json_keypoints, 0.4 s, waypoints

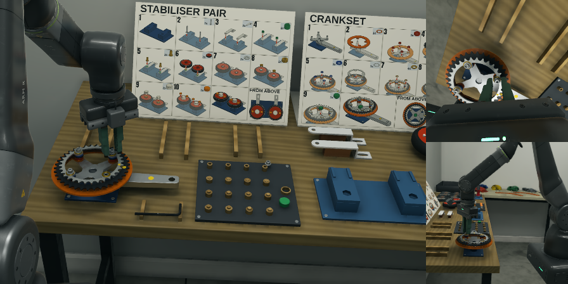R 476 -139 80, 0 0 -100, 46 -89 0, 19. Base. Camera -441 -231 737, 81 -11 -57, -10 -99 5
{"arm": {"points": [476.0, -139.9, 200.4, 466.9, -122.2, 80.5, 484.6, -156.6, 80.3]}, "base": [0.0, 0.0, 0.000]}

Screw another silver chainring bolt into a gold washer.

{"arm": {"points": [476.4, -139.0, 199.9, 457.5, -135.2, 79.9, 495.3, -143.5, 79.9]}, "base": [0.2, 0.2, 0.000]}
